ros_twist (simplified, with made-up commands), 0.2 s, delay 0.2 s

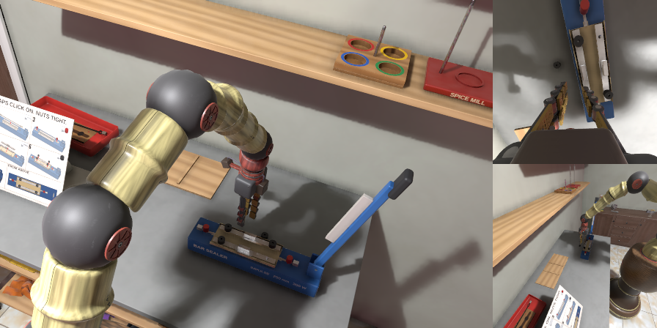R 647 -50 125, 0 0 -100, -99 10 0, 33. Base. Camera -122 -318 1081, 69 26 -68, 43 -90 9

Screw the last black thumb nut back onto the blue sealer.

twist: {linear: {x: 0.070, y: -0.079, z: -0.008}, angular: {x: 0.01, y: 0.01, z: 2.11}}
gripper: {position: 0.033}
cmd_vel: {linear: {x: 0.000, y: 0.000}, angular: {z: 0.00}}
